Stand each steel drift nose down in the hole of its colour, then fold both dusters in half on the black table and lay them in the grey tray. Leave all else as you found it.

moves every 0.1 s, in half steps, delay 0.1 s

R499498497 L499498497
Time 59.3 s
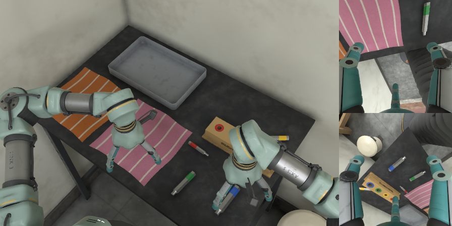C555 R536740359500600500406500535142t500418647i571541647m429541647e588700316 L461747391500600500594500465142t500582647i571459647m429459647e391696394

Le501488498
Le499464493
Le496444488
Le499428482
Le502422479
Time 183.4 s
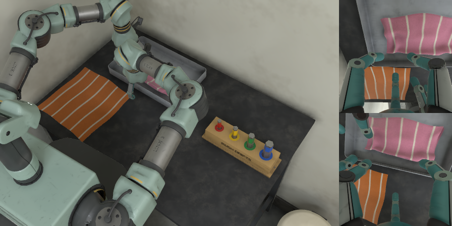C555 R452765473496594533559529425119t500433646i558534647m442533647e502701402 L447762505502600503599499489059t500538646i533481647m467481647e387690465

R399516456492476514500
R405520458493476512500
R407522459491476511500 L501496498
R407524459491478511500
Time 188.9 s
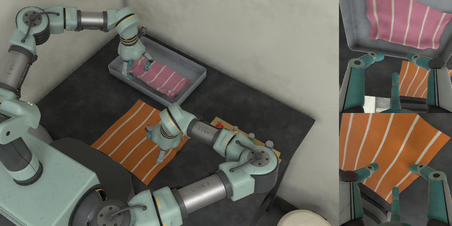C555 R479778415476595519574531440070t500453647i536521647m465520647e544711356 L457762481501600503599499512059t500538646i533481647m467481647e389686463

R515480515494536493500t500501500i497498500 L527510414497466501500
R524484525490556492500t500505499i489494498m510494498 L514518434498468499500
R532490533487570490500t500502500i499500500m501500500 L506524450498468499500
R536492539483582489500t500509499i494496499m506496499 L497528462498468499500
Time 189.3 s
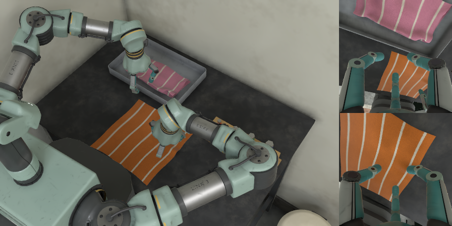C555 R483776418484597520559526423057t500458646i529517646m471517646e543708359 L460764472500600502596499527059t500538646i533481647m467481647e392686463

R539494540480590490500t500502500i503502501m496502501e475484548 L494530467498468499500
R541494541478592491500t500502500e472482551 L493530469498468499500
R543496542479594493500 L493530471498468499500
R543498542477592497500i502501500 L493532471498468499500
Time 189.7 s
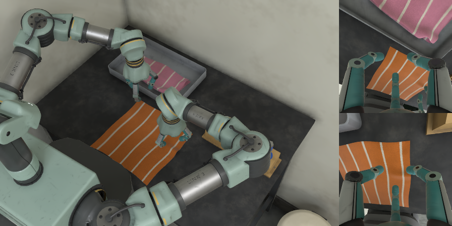C555 R491775425498599512511512401059t500462646i532519647m467519647e539706366 L459770466500600501589499546059t500538646i533481647m467481647e392689463

R541500541479588498500 L493532471498468499500
R537504535482578501500 L493534475498472499500
R530510528484564502500 L494532478500478500500
R520512519490546502500 L495530485500484500500
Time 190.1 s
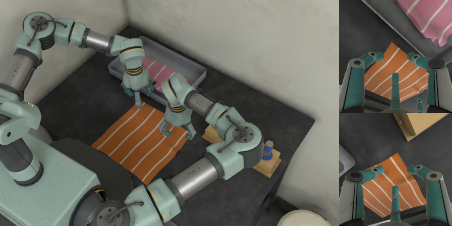C555 R497777431500600502470502405060t500462646i533519647m467519647e536707371 L458775463500600500581500558059t500538646i533481647m467481647e391693464

R512512512493528501500 L496524488
hold
R502504501 L499506497500498500500
hold
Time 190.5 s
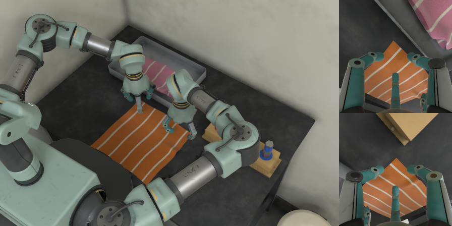C555 R498778432500600500462499408060t500462646i533519647m467519647e535708373 L458778462500600500579500561059t500538646i533481647m467481647e392695464

L498498499
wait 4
R497498501 L497498501
hold
hold
hold
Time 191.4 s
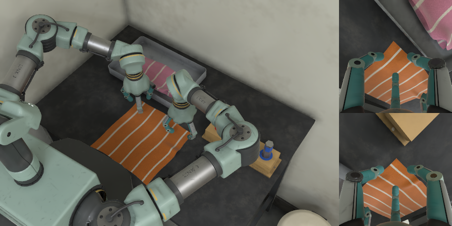C555 R498778432500600500462500408060t500462646i533519647m467519647e535708373 L458778462500600500579500561059t500538646i533481647m467481647e392695464

hold
R495502496 L497502497
R492508494 L496508498
R490516494 L494518498
R487524495 L494526500
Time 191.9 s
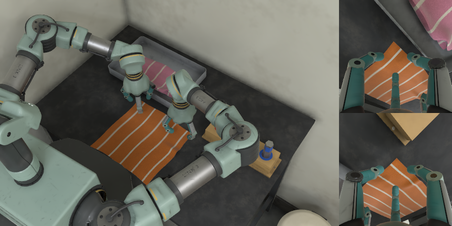C555 R497779432500600500462500408060t500462646i533519647m467519647e535709373 L458779462500600500579500561059t500538646i533481647m467481647e392696465

R487528495 L494530500
R489530495 L494530498
R493524495 L496524498
R495516496 L497516497
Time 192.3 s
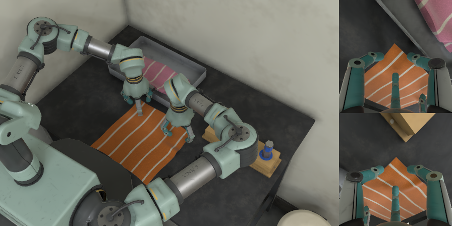C555 R496784431500600500462500408060t500462646i533519647m467519647e534712374 L457784462500600500579500561059t500538646i533481647m467481647e392699465

L499508497
hold
L498502499
R500502500500502500500
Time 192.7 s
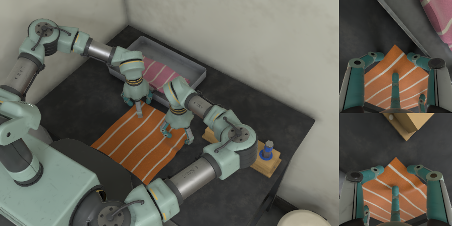C555 R495785431500600500462500408059t500462646i533519646m468518646e534713374 L457785462500600500579500561059t500538646i533481647m468481646e392700465

L498502499500500500500
Lm499500501
R499502497t500504500i497498500m503498500 Lt500497500i497502500m503502500
Ri496498500 Lt500496500i496502500
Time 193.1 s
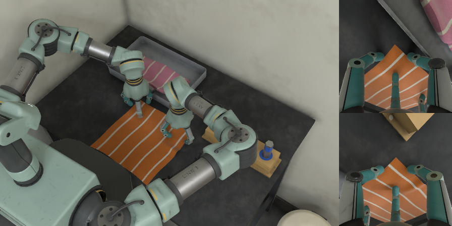C555 R495785431499600500461500408058t500464646i533519646m468519646e534713374 L457785462500600500579500561057t500536646i532482647m468481646e392700465

Rt500504500m504498500 Lt500496500m504502500
Rt500504500i495498500m504498500 Lt500496500i496502500
Rt500504500 Lt500496500i496502500m504502500
R501502498501500498500t500504500i496498500m504498500 Lt500496500i496502500
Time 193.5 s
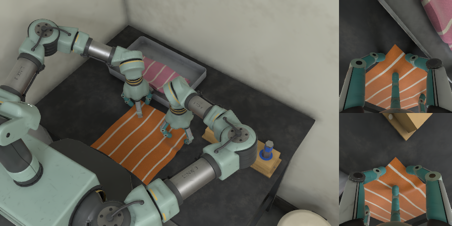C555 R495785431499600500461500408052t500469646i530517647m469518646e534713374 L457785462500600500579500561052t500532646i529483647m468482646e392700465

Rt500504500i496498500m500500501 Lt500496500i496502500m499500500
Rt500504500i495498500 Lt500496500i496503500
R501504498t500504500i496498500 Lt500496500i496503500
R501504498t500504500i496497500 Lt500496500i496503500
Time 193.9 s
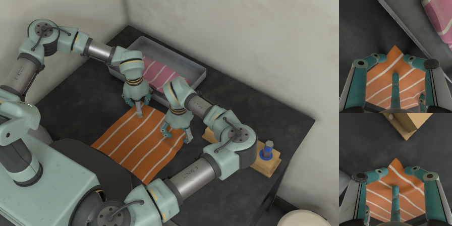C555 R495785431500600500462500408046t500473646i525515647m469518647e534713374 L457785462500600500579500561047t500527646i526484647m467482646e392700465

Rt500504500i496497500 Lt500496501i496503500
R501502498t500505500i496497500 Lt500496500i495503499m500499500
Rt500505500i495498500 Lt500495500
Rt500505500i495498500m500499500 L499500497t500494500i495503500
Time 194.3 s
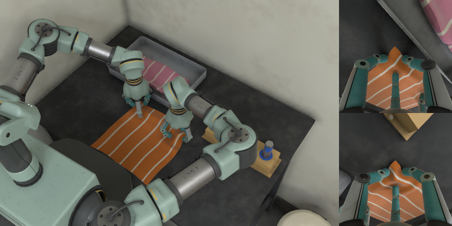C555 R495785431499600501462500408039t500478647i521512647m469519647e534713374 L457785462500600500579500561042t500524647i522487646m467480646e392700465

Rt500505500i495498500 L497502497
Rt500505500i495497500 Lt500500499i497503500m499501500
R500504496t500504500i495497500 Li496503500
Rt500500499i495497500m500499500 Li495503499
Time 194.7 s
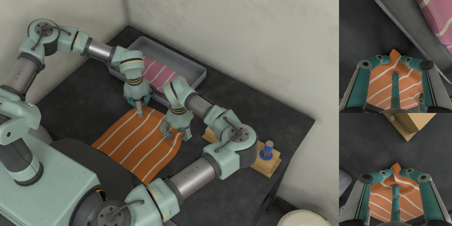C555 R495785432500600501462501408032t500481648i514509647m468519647e534713374 L457785463501600500579499561039t500523647i518490647m467481646e392700465

R499504493t500500499i495497500 Li495503500
Ri495497500
Ri495497500 Li496502500
Ri494497499 Lt500501500i495503500
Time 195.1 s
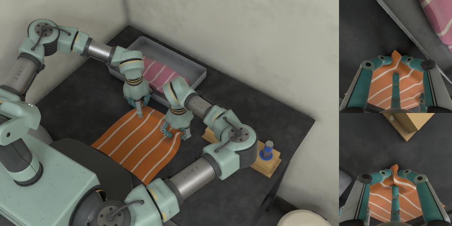C555 R495785431500600501461501408029t500480647i511506648m468518647e534713374 L457785462500600500579500561036t500523646i515492647m467482646e392700465

Ri494497499
R498502499t500503499i495498497m504498499 Li494503499
Rt500509497i488494493m512494497 Li493503499
R498502499t500514494i482490488m519490493 L502502496
Rt500514494i484491489m519489493 Li493503499
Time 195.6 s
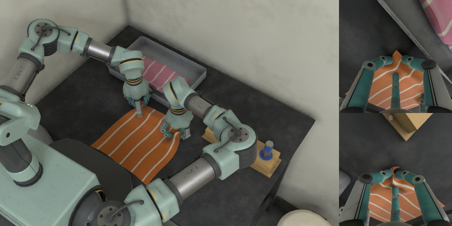C555 R495785431500600500461500408016t500485645i503502644m474515645e534713374 L457785463500600500579500561036t500524646i513493648m466481646e392699465

R499500497t500512494i486491490 L502500494i493504498
R499502497t500511495i487490491
R501504498t500511495i487489491m506497498 Li493504498
R499506497t500512495 L500500496i495503500
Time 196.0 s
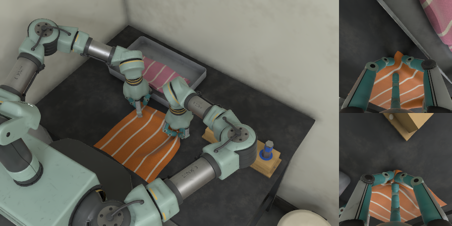C555 R495785431500600501461501408006t500488644i500504643m484508642e534713374 L457785462500600500579500561030t500524646i507496646m467481646e392699465

Ri487489490m507497497
R500504496t500512494i486488490m508496497 L499502497i496502500
Lt500498500i497502498m503501500
Rt500513494i486488489 Lt500492497i489506493m511506498
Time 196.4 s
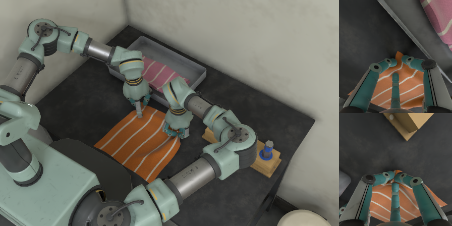C555 R495785431500600501461501408006t500488645i500504644m484508643e534713374 L457785462500600500579500561027t500523646i503499646m468481646e392699465

R502502496i486488489m509496496 Lt500486495i483509488m518510495
Lt500486494i483509487m519511493
Ri485487488 Lt500490496i488507491m514508495
R500504496t500514493 Lt500492497i492506495m509505497
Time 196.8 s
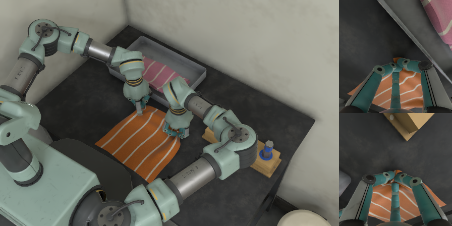C555 R495785431500600501461501408006t500489645i500504645m484508643e534713374 L457785462500600500579500561013t500512642i490504638m481491642e392700465

hold
Rm510495495 Lt500492497m509503497
Lt500491497m510504496
Lm511504496
Lt500491496i493506494
Lt500491496
R500502496 L499498497t500490495m512504495
R500500496 L499496497
R500492496497500501500 L499486497i493506493m512505495
R502480494 L499476497
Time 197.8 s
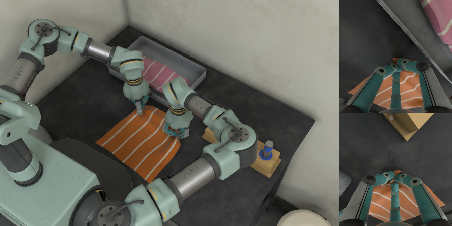C555 R495785431500600501461501408006t500489646i500504645m484508643e534713374 L457785462500600500579500561013t500511644i489504640m481491643e392700465

R502462494 L501458498
R503440497i484487488 L502438501
R504416502 L501416503
R506394507498498499500 L502394505
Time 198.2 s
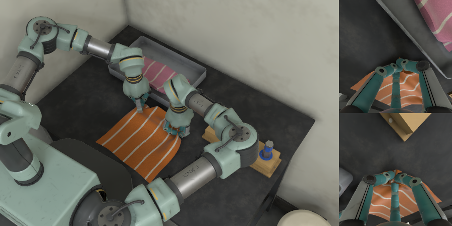C555 R496780431500600500461500408006t500489646i500504645m484507643e535708373 L457779462500600500579500561013t500511644i489504640m481491643e391695465

R509374510t500515492i484486487 L506376507
R512360514 L509360510500498500500
R515352517500498500500m511496495 L511352511
R516346520 L511346511
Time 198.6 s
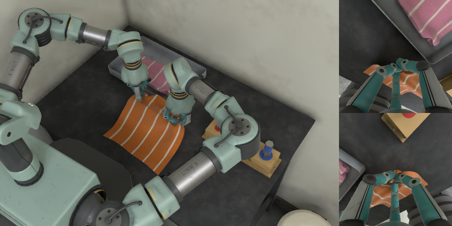C555 R498758433500600499462499407006t500489646i499504645m483507643e533695373 L459758464500600500579500561013t500511644i489504640m481491643e390683462

R516354520500498500500 L511354511499498502500
R516366518500498500500 L511366509
R514392514 L508392508
R511420511 L507420505
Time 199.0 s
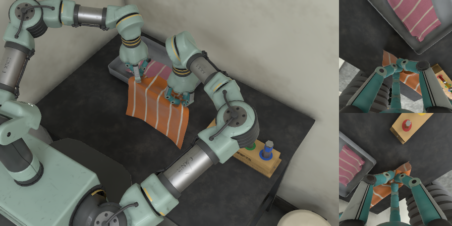C555 R500737436500600500463499407006t500489646i499504645m484507643e529682372 L461736466500600500578500562013t500511644i489504640m481491643e391671457

R504450506 L503450503
R501474503
hold
hold
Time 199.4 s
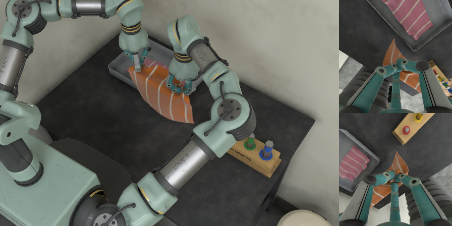C555 R501731437500600499463499407006t500489646i499504645m484507643e527678372 L461730467500600500578501562013t500511644i489504640m481491643e392668455

R499496497
hold
hold
hold
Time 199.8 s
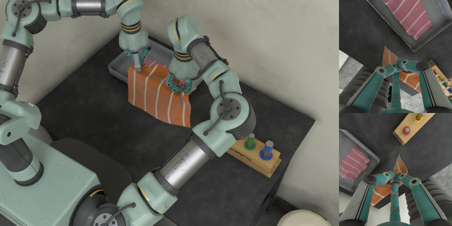C555 R501731437500600499463499407006t500489646i499504645m484507643e527678372 L461730467499600500578501562013t500511644i489504640m481491643e392668455

hold
hold
hold
hold
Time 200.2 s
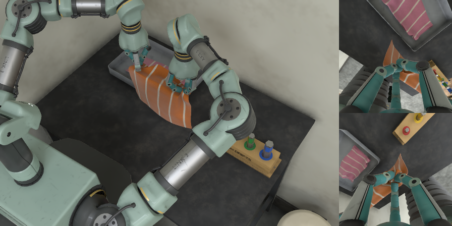C555 R501731437500600499463499407006t500489646i499504645m484507643e527678372 L461730467499600500578501562013t500511644i489504640m481491643e392668455

hold
hold
R497504497 L497504497
R496512494 L495512496
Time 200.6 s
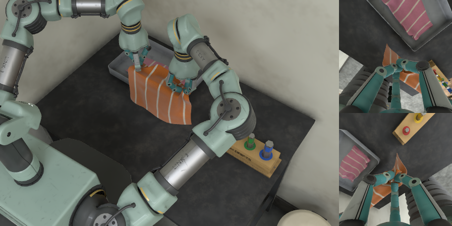C555 R501731437500600499463499407006t500489646i499504645m484507643e528678372 L461730467499600500578501562013t500511644i489504640m481491643e392668455

R493528491 L492526492
R489542485 L488542486
R481556477500498500500 L481556477501500498500
R475564466 L473566467
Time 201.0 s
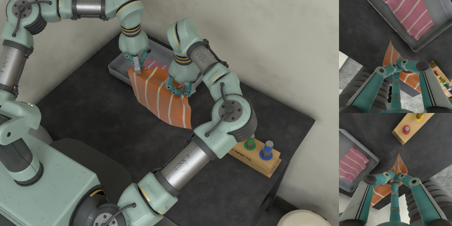C555 R500736436500600499463499407006t500489646i499504645m484507643e529681372 L461735466499600500578501562013t500511644i489504640m481491643e391671457

R465572455 L465572455
R459574444 L458574445
R452576434 L453576437
R449576429 L449576431
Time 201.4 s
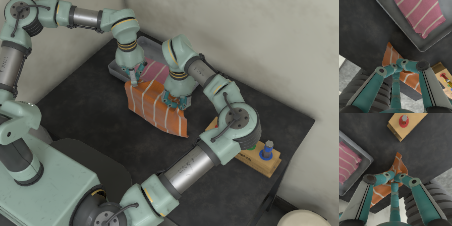C555 R495747430500600499464499407006t500489646i499504645m484507643e533689370 L456746459500600500578500562013t500511644i489504640m481491643e385676460

R446576427500500500500 L446576427
R448574428 L446576427
R451570432 L448570433
R456562438 L454562439
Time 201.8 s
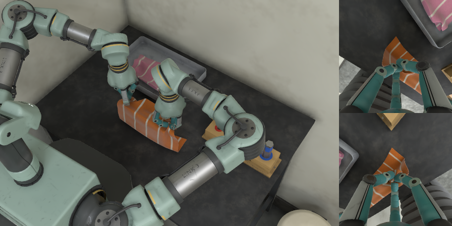C555 R488759419500600500464500407006t500489646i499504645m484507643e536697369 L448759448500600500578500562013t500511644i489504640m481491643e381682463

R464548450 L464548452e496522509
R473534465 L473534465
R485518479 L484518480
hold
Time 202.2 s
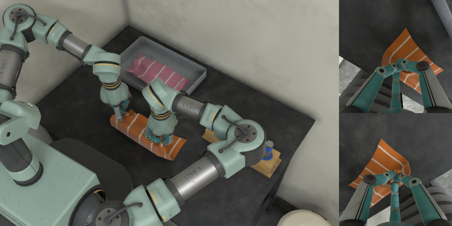C555 R482767412500600500464500407006t500489646i499504645m484507643e537701369 L442766441500600500578500562013t500511644i489504640m481491643e380685465

L495502496
hold
hold
hold
R503504503 L501504503
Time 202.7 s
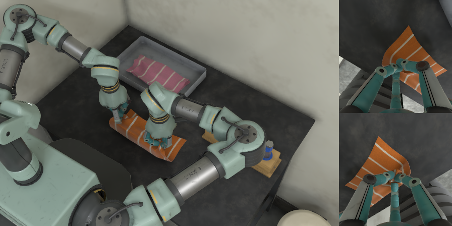C555 R482767411500600500464499407006t500489646i499504645m484507643e537702369 L442767440500600500578500562013t500511644i489504640m481491643e380685465

R507510509 L506510507
R514522519 L513522516
R521532528 L519532523
R527542535 L522542531
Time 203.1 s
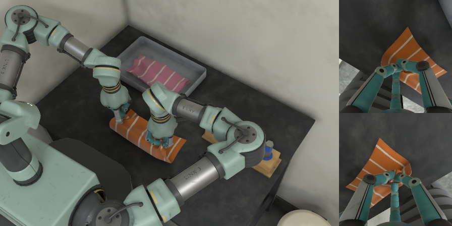C555 R483770413500600499464499407006t500489646i499504645m484507643e537703369 L443770442500600500578500562013t500511644i489504640m481491643e381687465

R530548537 L524548532
R525548532 L523548529
R521544526 L517544522
R513538516 L511538515
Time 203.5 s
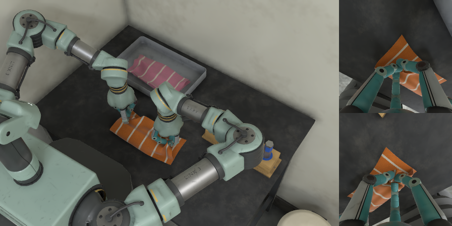C555 R488778419500600499464499407006t500489646i499504645m484507643e537708370 L447778447500600500578500562013t500511644i489504640m481491643e385693466

R508532508 L505532509
R503522503 L502524505
R500516500t500515492 L499516502
R500508500t500509495i493491492m508498497 Lt500496498i503501499m508503497
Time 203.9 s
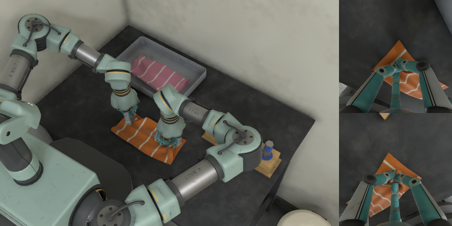C555 R489783420500600499464499407006t500489646i499504645m484507643e537711371 L448783449500600500578500562013t500511644i489504640m481491643e386696466

Rt500497499i509501499m501502501 Lt500506501i519491505m503500501
Rt500488500i520507501m496505503 Lt500512503i528486507m498497503
Rt500487501i522508502m495505504 Lt500512503i527486507
Rt500490501i517507502 Li522488504
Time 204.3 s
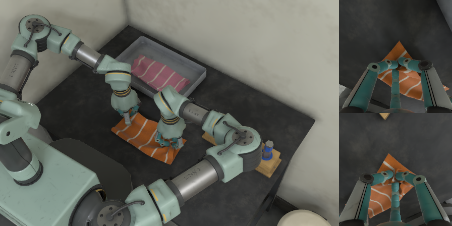C555 R489783420500600499464499407024t500479646i514509646m481511646e537711371 L448783449500600500578500562021t500521646i511493645m481489646e386696466

Rt500497501i507503501m498501501 Li511494502
Lt500501500i505498501
R498496499t500496500i503502500m496502500 Lt500504499i504498500m497498500
R498490499t500494500i505503500m494503500 L499490497t500507500i505497500m494497500
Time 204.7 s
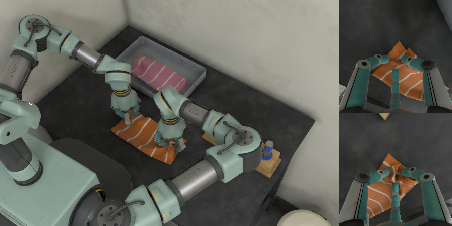C555 R489783420500600499464499407034t500475647i522512647m478512647e537711371 L448783449500600500578500562033t500525647i522488646m479488646e386696466

R499480497m495503500 L499480497t500506500
R497464497i503502500 L499464497
R496450494500496500500 L498452495500504500500
R489446489500486500500 L493448486500514500500
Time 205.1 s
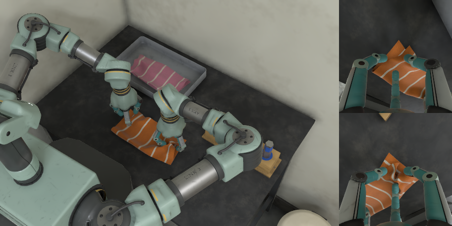C555 R489778420500600500465500407044t500470647i526515647m474515647e537709370 L448778449500600500579500562044t500530647i526485647m474485646e385694466

R484450482500472500500 L488450478500526500500
R473466471500452500500 L482466464500544500500
R465482464500436500500 L476482453500558500500
R457498454500424500500 L473498445500570500500
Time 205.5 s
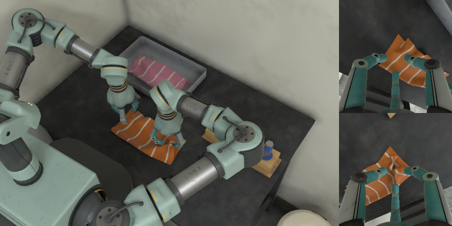C555 R486773417500600500483500401045t500470647i527515647m474515647e537704370 L446773444500600500589500546044t500530647i526485647m474485646e384689465

R453506452500418500500 L470506442500576500500
R455510453500422500500 L472510443500574500500
R459510457500428500500 L474510448500568500500
R469508465500444500500 L478508458500552500500
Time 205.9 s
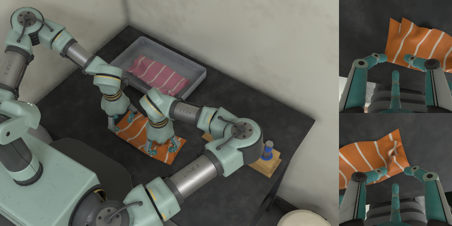C555 R479775410500600500525500403045t500470647i527515647m474515647e536702371 L442775436500600500600500509044t500530647i526485647m474485646e384688465

R478504476500460500500 L485504470499538502500
R486502486500476500500 L490502483500522500500
R492500492
L495498496500504500500
